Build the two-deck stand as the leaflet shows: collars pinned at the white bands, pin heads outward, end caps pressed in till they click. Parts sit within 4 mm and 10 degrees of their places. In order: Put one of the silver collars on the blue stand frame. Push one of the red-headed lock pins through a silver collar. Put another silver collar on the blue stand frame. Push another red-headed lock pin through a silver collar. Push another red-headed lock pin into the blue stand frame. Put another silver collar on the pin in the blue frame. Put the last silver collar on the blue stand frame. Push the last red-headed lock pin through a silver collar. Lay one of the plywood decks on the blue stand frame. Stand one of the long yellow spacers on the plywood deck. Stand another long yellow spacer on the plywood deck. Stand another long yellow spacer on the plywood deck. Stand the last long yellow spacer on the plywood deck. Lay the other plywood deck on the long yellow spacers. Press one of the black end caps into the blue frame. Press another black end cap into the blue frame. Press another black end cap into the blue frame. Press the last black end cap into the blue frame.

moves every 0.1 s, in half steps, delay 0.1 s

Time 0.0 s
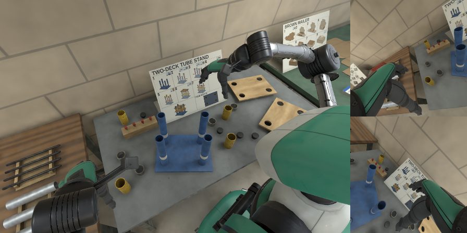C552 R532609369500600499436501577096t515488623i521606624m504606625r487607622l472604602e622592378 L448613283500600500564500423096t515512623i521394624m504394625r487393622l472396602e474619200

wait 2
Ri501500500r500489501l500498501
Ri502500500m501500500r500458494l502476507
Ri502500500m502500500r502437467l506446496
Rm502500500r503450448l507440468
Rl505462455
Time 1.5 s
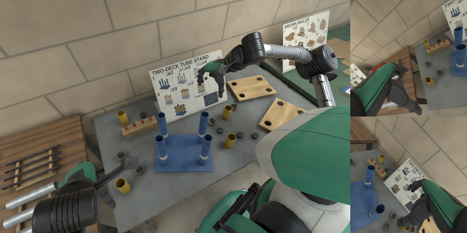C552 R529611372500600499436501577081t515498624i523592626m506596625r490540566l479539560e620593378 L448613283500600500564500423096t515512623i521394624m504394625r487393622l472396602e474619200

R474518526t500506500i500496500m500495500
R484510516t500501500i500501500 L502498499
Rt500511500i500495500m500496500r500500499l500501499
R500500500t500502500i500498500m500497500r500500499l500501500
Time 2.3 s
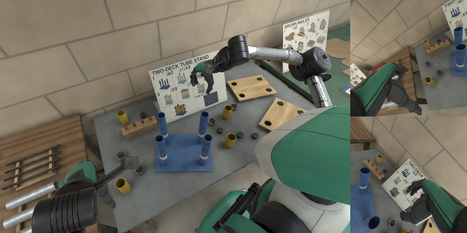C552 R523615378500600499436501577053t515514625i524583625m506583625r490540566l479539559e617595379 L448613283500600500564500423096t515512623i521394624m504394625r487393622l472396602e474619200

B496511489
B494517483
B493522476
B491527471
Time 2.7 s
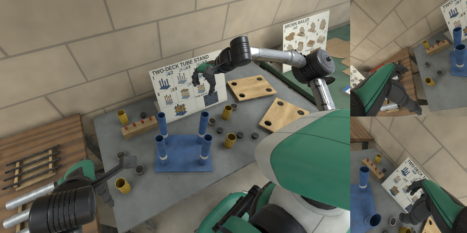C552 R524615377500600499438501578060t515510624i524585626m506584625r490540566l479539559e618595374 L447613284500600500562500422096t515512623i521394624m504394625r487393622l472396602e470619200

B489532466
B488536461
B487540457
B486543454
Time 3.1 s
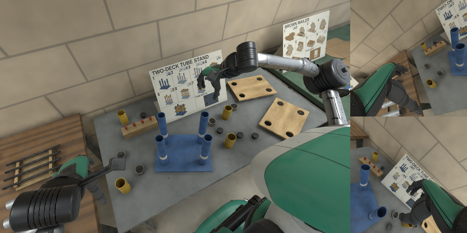C552 R529615370500600499447500585060t515509624i524585626m506584625r490540566l479539559e622595359 L442613286500600500553500415096t515512623i521394624m504394625r487393622l472396602e457619201

B485546451
B484549448
B484551446
B484552445
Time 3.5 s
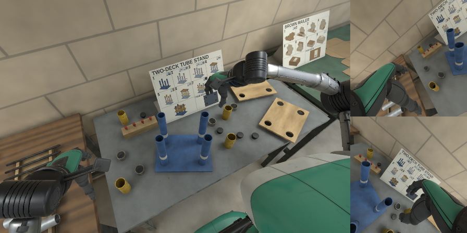C552 R535615361499600499460500592060t515509624i524585626m506584625r490540566l479539559e625595336 L437613291500600500540500408096t515512623i521394624m504394625r487393622l472396602e438619204

B484552444
B483552444
B483552445
B484550446
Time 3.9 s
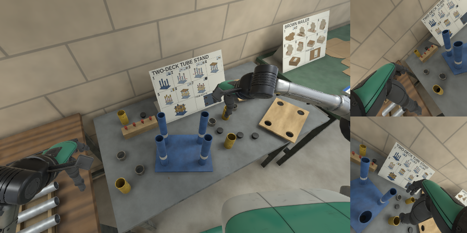C552 R539615349499600499476500597060t515509624i524585626m506584625r490540566l479539559e624595309 L430613297500600500524500403096t515512623i521394624m504394625r487393622l472396602e418619211

B485548448
B485546451
B486543454
B487539458
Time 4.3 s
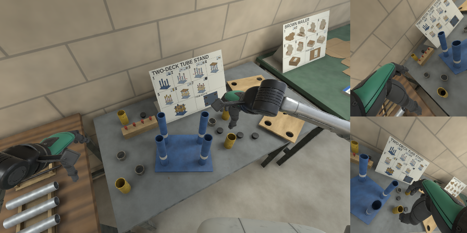C552 R542615338499600500492500600060t515509624i524585626m506584625r490540566l479539559e619595285 L426613303500600500508500400096t515512623i521394624m504394625r487393622l472396602e400619220

B488535462
B490531467
B491526472
B492521478
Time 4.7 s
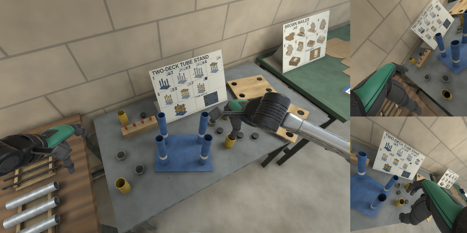C552 R542615329499600500503500600060t515509624i524585626m506584625r490540566l479539559e613595268 L423613308500600500497500400096t515512623i521394624m504394625r487393622l472396602e388619229

B494516483
B497510489
B499505495
hold
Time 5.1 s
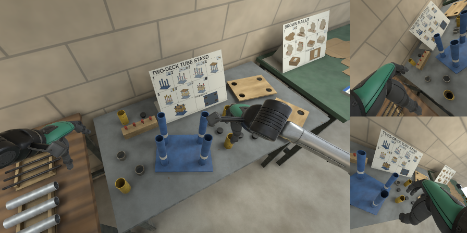C552 R542615325499600500509500600060t515509624i524585626m506584625r490540566l479539559e610595260 L422613310500600500491500400096t515512623i521394624m504394625r487393622l472396602e382619234

hold
hold
hold
hold
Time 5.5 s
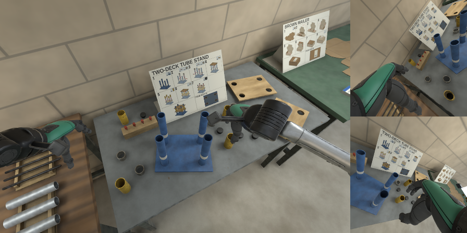C552 R542615325499600500509500600060t515509624i524585626m506584625r490540566l479539559e610595260 L422613311500600500491500400096t515512623i521394624m504394625r487393622l472396602e382619234

hold
R486506481501496504500
R468512459500492507500
R448518441501488512500
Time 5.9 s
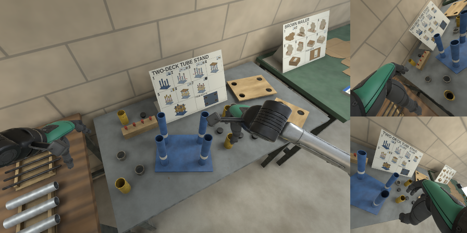C552 R541616324498600500508500600060t515509624i524585626m506584625r490540566l479539559e610595259 L422613311500600500491500400096t515512623i521394624m504394625r487393622l472396602e382619234

R429526433501484514500
R411538441499486516500
R397544456496488515500
R390548471495490514500
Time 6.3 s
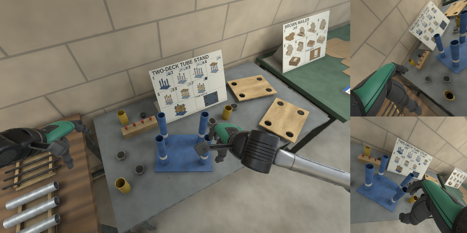C552 R528620312490599500499500600060t515509624i524585626m506584625r490540566l479539559e609597261 L422613311500600500491500400096t515512623i521394624m504394625r487393622l472396602e382619234

R389550479495490514500e439504542
R388550482495492514500
R388550482497492512500
R388552482497492512500
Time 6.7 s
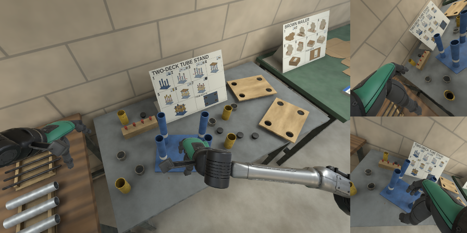C552 R500632306479598495491503600060t515509624i524585626m506584625r490540566l479539559e596598271 L422613311500600500491500400096t515512623i521394624m504394625r487393622l472396602e382619234

R388552482496492515500
R390552483496492515500
R389552486498492514500
R390554491496492515500
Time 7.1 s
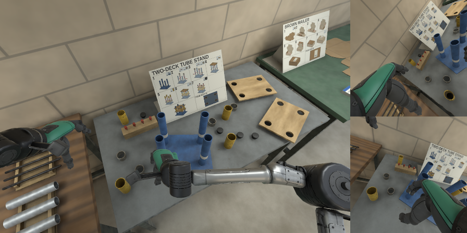C552 R475644302470595491484505599060t515509624i524585626m506584625r490540566l479539559e579603278 L422613311500600500491500400096t515512623i521394624m504394625r487393622l472396602e382619234

R400560501494492516500
R430574533493492517500
R462586564492494520500
R490586581492494520500
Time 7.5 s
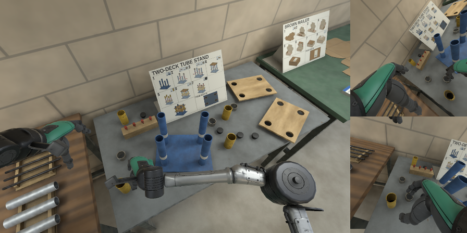C552 R454657304461591484477507597060t515509624i524585626m506584625r490540566l479539559e564613282 L422613311500600500491500400096t515512623i521394624m504394625r487393622l472396602e382619234

R504578581493496517500
R508560566495498514500
R507542547497498510500
R506520525
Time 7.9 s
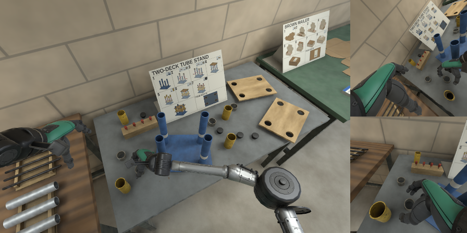C552 R453674319451584477472510596060t515509624i524585626m506584625r490540567l479539559e565627282 L422613311500600500491500400096t515512623i521394624m504394625r487393622l472396602e382619234

R504506509
hold
hold
R502516499
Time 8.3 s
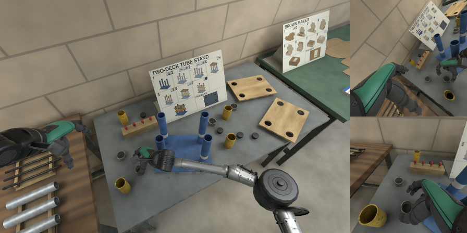C552 R454676322450583477471509595060t515509624i524585626m506584625r490540567l479539559e565629282 L422613311500600500491500400096t515512623i521394624m504394625r487393622l472396602e382619234

R503532498
R502538499501502502500
R502536499
R502532499
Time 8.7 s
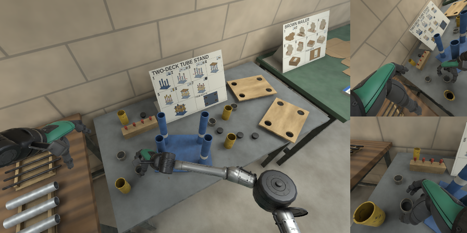C552 R454682322449583477472509596060t515509624i524585626m506584625r490540567l479539559e565631282 L422613311500600500491500400096t515512623i521394624m504394625r487393622l472396602e382619234

R502528499
R500516500
hold
R500500500
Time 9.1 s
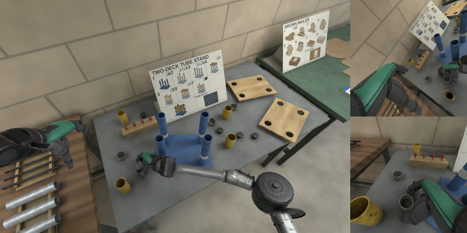C552 R454688322449583478472509596060t515509624i524585626m506584625r490540567l479539559e565634281 L422613311500600500491500400096t515512623i521394624m504394625r487393622l472396602e382619234

hold
Rt500503500i500498500m500497500
Rt500505500i500496500m500495500
Rt500505500i500496500m500495500
Rt500504500i500495500m500495500
Rt500504500i500495500m500495500
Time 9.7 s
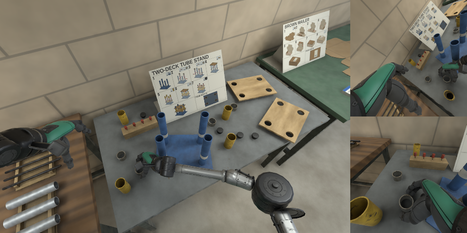C552 R454688322449583478472508596054t515513624i524582626m506581625r490540567l479539559e565634281 L422613311500600500491500400096t515512623i521394624m504394625r487393622l472396602e382619234

Rt500504500i500495500m500495500
Rt500504500i500494500m500495500
Rt500504500i500494500m500495500
Rt500504500i500494500m500495500
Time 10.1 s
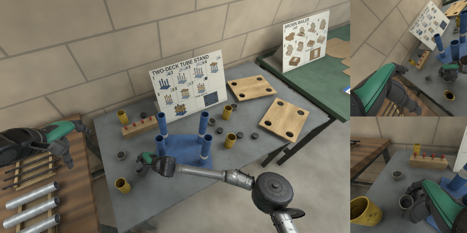C552 R454688322449583478472509596042t515518625i524575626m506574625r490540567l479539559e565634281 L422613311500600500491500400096t515512623i521394624m504394625r487393622l472396602e382619234

Rt500499500i500494500m501500500
Rt500504499i500498499m500498499r500500499
Rt500510498i499497499m500496498r500500497l500500499
Rt501517497i499495498m500493498l500500497
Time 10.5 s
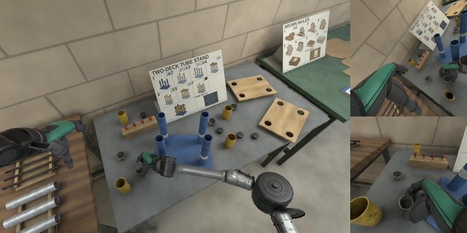C552 R454688322449583478472509596039t515517625i524570626m506572625r490540566l479539559e565634281 L422613311500600500491500400096t515512623i521394624m504394625r487393622l472396602e382619234

Ri499493498r500500497
Rm500493498r500500497l501500497
Rr500500497
Ri499493499r500500497l500501498
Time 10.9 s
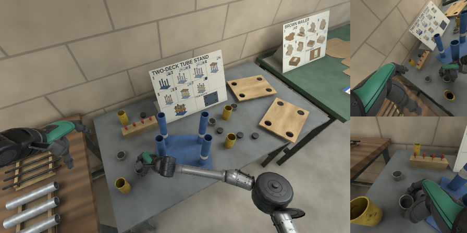C552 R454688322449583478472509596036t515520624i524571625m507571625r490540562l479539556e565634281 L422613311500600500491500400096t515512623i521394624m504394625r487393622l472396602e382619234

Rr500500497l500500498
hold
R500496500r500501497l500501498
R500478500
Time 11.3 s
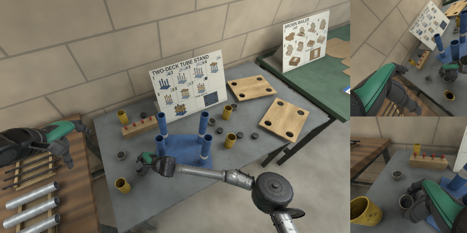C552 R454688322449583478472509596036t515520624i524571625m507571625r491540559l479540553e565634281 L422613311500600500491500400096t515512623i521394624m504394625r487393622l472396602e382619234

R502458499
R502446499r499501499l500501499
R500440497
R500442500
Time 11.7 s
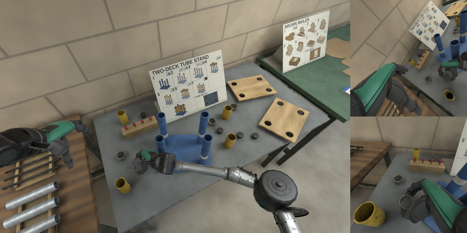C552 R454679322449583478472508596036t515520624i524571625m507571625r490541557l478541552e566631282 L422613311500600500491500400096t515512623i521394624m504394625r487393622l472396602e382619234

R500452500r500502499l500500499
R500470500
hold
hold
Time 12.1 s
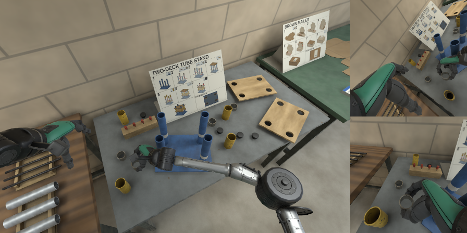C552 R454671322449583478472508596036t515520624i524571625m507571625r490543556l478542551e566626282 L422613311500600500491500400096t515512623i521394624m504394625r487393622l472396602e382619234

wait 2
Li501500500r500508501l500501501
Li502500500m501500500r500538496l502520507
Li502500500m502500500r502563471l505552498
Lr502553450l507562471
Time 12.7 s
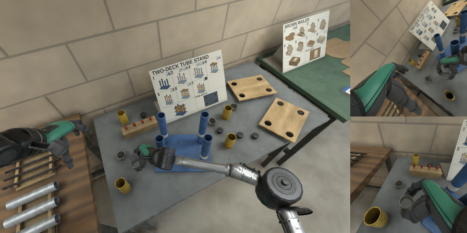C552 R454671322449583478472508596036t515520624i524571625m507571625r490543556l478542551e566626282 L422613311500600500491500400096t515512623i522395624m505394625r487420621l473409608e382619234

Lr502525452l505540452
Lr501504474l502513464
Ll500499483
Lr500500498
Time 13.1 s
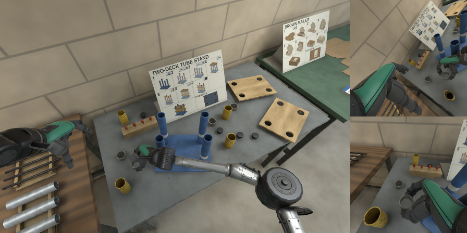C552 R454671322449583478472509596036t515520624i524571625m507571625r490543556l478542551e566626282 L422613311500600500491500400096t515512623i523394624m506394625r490460568l479462564e382619234

L504500509500506500500t500495501i501509501m500506500r500500499l500499497
L510500525500514500500t500489501i501514501m500511500
L519500550500520500500t500489501i500514500m500512500
L531502581500522500500t500487500i500511500m500512500
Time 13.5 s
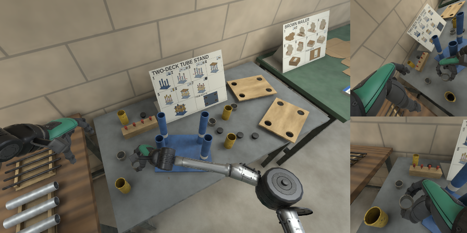C552 R454670322449583478472508596036t515520624i524571625m507571625r490543556l478542551e566626282 L424613315500600500484500401085t515504624i524406625m506402625r490460567l478461560e383621238

L539502602500522500500t500488500i500512500m500512500
L545502611500522500500t500487500i500513500m500512500
L546510612501524502500t500487500i500512500m500512500
L543522612501524502500t500489500i500511500m500512500
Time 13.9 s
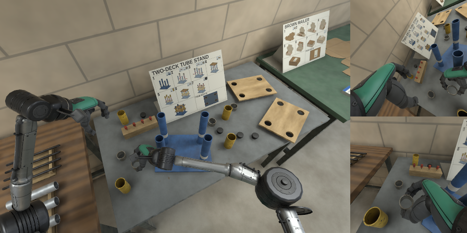C552 R454671322449583478472509596036t515520624i524571625m507571625r490543556l478542551e566626282 L433613337501600499467499406054t515489624i524422625m506417625r490460567l478461560e395626262

L539542602503520500500t500490500i500505500m500512500
L534566591503516500500t500492500i500504500m500505500
L528586581503514500500t500497500m500504500e531524522
L525598569503510500500t500501500i500501500m500501500e522528514
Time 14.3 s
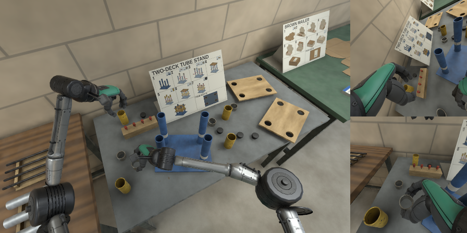C552 R454671322449583478472508596036t515520624i524571625m507571625r490543556l478542551e566626282 L442624358500600499453499412033t515477624i524430625m506429625r490460567l478461560e408627275

L522606561503508500500t500495499i499504499m500505499r500499499l501500499
L519608558503510500500t500498500i500501500m500501500l501500500
L520604555503510500500t500494499i500503499m500503499r500500499
L519598553503508500500t500501500i500498500m501498500r500500501
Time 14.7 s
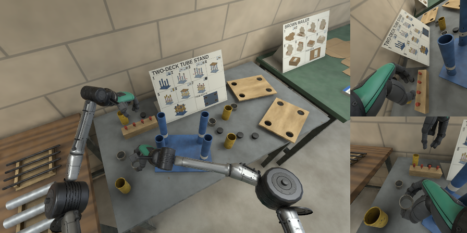C552 R454671322449583478472508596036t515520624i524571625m507571625r490543556l478542551e566626282 L447646372500600499446499416027t515475624i523432625m506432625r490460566l479461559e414633279

L514582544502506499500
L509560530502504499500i500498501
L506536518
L500516507r500500499
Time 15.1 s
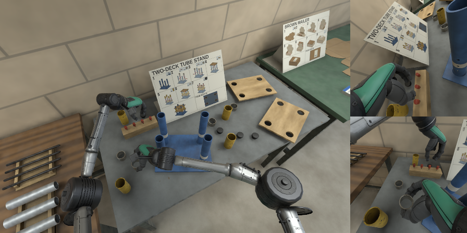C552 R454671322449583478472509596036t515520624i524571625m507571625r490543556l478542551e566626282 L450661380500600499443500418029t515475624i523431625m507431625r490460567l479461560e422636283

hold
hold
hold
hold
hold
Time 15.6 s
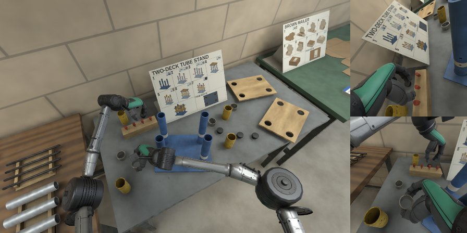C552 R454671322449583478472509596036t515520624i524571625m507571625r490543556l478542551e566626282 L450663381500600500443500418030t515476624i523431626m507431625r490460566l479461560e423637283

L500496500
hold
L502498499
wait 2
L502514499
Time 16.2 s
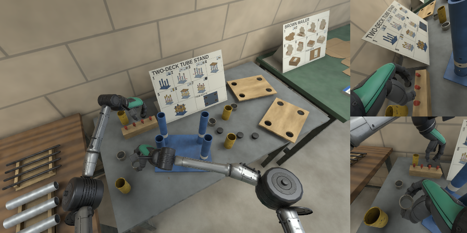C552 R454671322449583478472509596036t515520624i524571625m507571625r490543556l478542551e566626282 L451663381500600500443500418030t515476624i523431626m507431625r490460566l479461560e423637283

L503530498
L503534498503500500500
L500530497
L499528498
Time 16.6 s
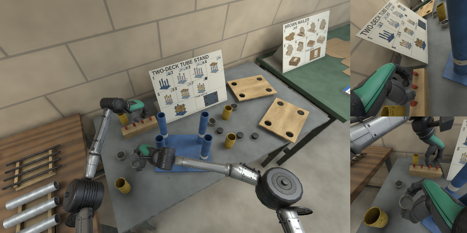C552 R454671322449583478472509596036t515520624i524571625m507571625r490543556l478542551e566626282 L451668381500600501443501418030t515476624i523431626m507431625r490460566l479461560e422640282

L500524500
L502514499
hold
hold
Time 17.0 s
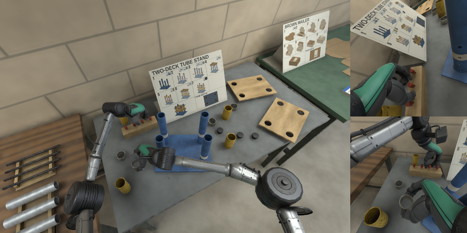C552 R454671322449583478472509596036t515520624i524571625m507571625r490543556l478542551e566626282 L451673381500600501443501418030t515476624i523431626m507431625r490460566l479461560e422642281

hold
Lt500496501i500506500m500504501
L500500500
Lt500496500i500506500m500505500
Lt500494500i500506500m500506500
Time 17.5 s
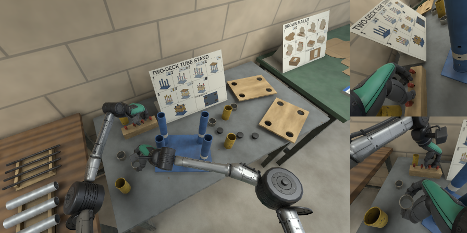C552 R454671322449583478472508596036t515520624i524571625m507571625r490543556l478542551e566626282 L451673381500600501443501418026t515474625i524434626m507432626r490460566l479461560e422642281

Li500506500m500506500
Lt500495500i500506500m500506500
Lt500495500i500506500m500506500
Lt500494500i500503500m500506500
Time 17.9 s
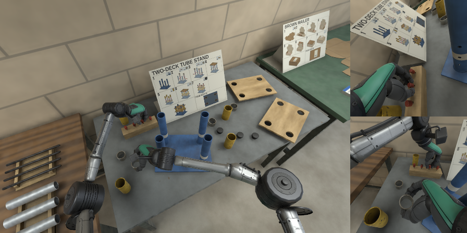C552 R454671322449583478472509596036t515520624i524571625m507571625r490543556l478542551e566626282 L451673381500600501443501418011t515467625i524442626m507440626r490460566l479461560e422642281

Lt500498499i500503499m499502499
Lt500494498i499504498m499503498l500500499
Lt501491496i499506497m499504497r500500497l500500497
Lt501491497i499506498
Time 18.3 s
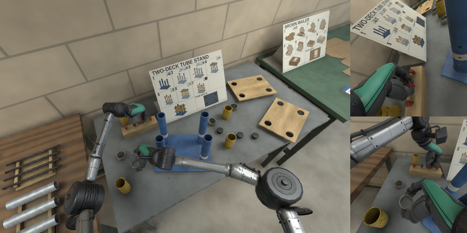C552 R454671322449583478472509596036t515520624i524571625m507571625r490543556l478542551e566626282 L451673381500600501443501418007t515466625i524444626m506443626r490460566l479461559e422642281

Lt501491497r500500497l501500497
Lr500500497l501499498
Li498506498l501499498
Lt501491498r500500497l500500498
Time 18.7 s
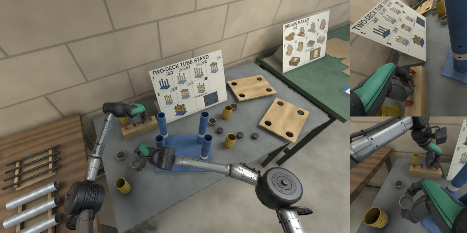C552 R454671322449583478472509596036t515520624i524571625m507571625r490543556l478542551e566626282 L451673381500600501443501418005t515465624i525444626m506444625r490460563l479461556e422642281

Li498507498m500504499l500500498
R495488494 L499488498t501490498r500499497l500500498
R486472488498502501500 L500470500t501490497l500499498
R473452480498502504500 L500454500m500504498r500499498
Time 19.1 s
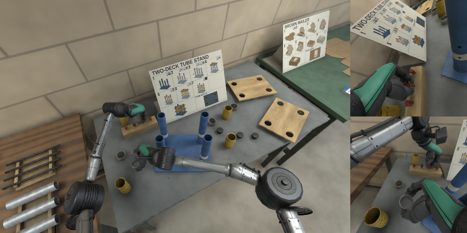C552 R454670322449583478472509596036t515520624i524571625m507571625r490543556l478542551e566626282 L451672381500600501443501418005t515465625i524445626m506444625r490460559l479460553e422642281

R462436471499504506500 L500448497t501489496l500499499
R453420465499506506500 L502446499i498507497r499499499l500499499
R452410463499508506500e460450496 L500444500
R465404476499516506500e469424491 L495436489t502489497m500505498r500499499e490470503
